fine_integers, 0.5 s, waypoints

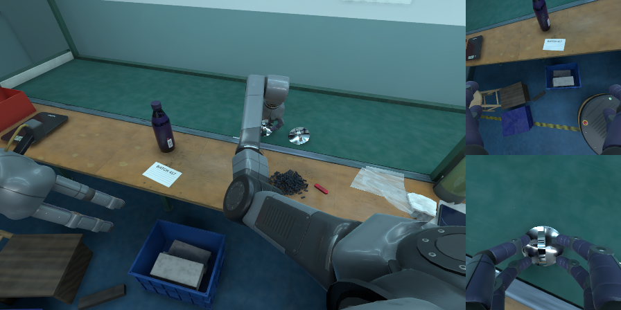R 781 -542 38, 41 -18 -89, -36 -93 3, 46, tips 22 -33 176, 22 33 176, -22 33 176, -22 -32 176. L 519 130 279, 50 -15 -85, -68 -68 -28, 151, tips 23 115 156, 22 -116 159, -22 -117 158, -22 117 158. Camera 123 -38 638, 64 -34 -69, -47 -88 0
78071,-54158,3850,29069,-5307,6807,4598,2243,-3252,17609,2211,3266,17581,-2211,3303,17563,-2211,-3227,17574,51919,13010,27922,-26847,12255,-8215,15130,2264,11478,15587,2211,-11592,15863,-2211,-11662,15827,-2211,11653,15832

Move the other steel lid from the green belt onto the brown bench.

73741,-54231,10243,29071,-5237,6829,4506,2244,-3263,17607,2211,3238,17584,-2211,3315,17556,-2211,-3327,17566,51946,12986,27913,-26848,12254,-8216,15130,2270,11477,15585,2211,-11646,15814,-2211,-11573,15859,-2211,11707,15775
